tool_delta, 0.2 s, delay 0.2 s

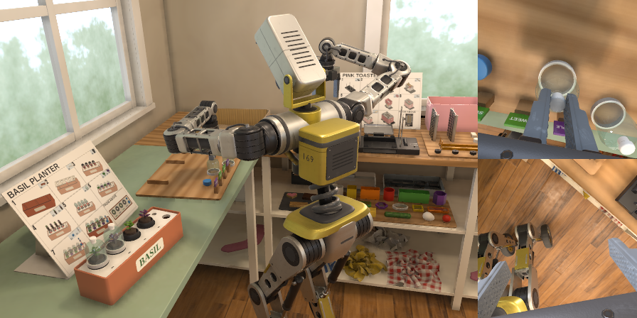R 336 466 1723, 0 100 0, 81 0 58, 110. L -149 673 1644, 0 100 0, 22 0 98, 16. Base. Camera 1583, -2 39 92, 100 6 0

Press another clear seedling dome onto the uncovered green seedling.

R500500500 L507443465500500502484
